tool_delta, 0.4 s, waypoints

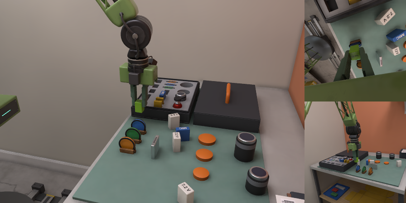R -46 404 790, 0 100 0, 95 0 -31, 24. Base. Camera 1332, 0 44 90, 100 1 0

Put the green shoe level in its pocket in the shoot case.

R597474505500501500477 B500500500
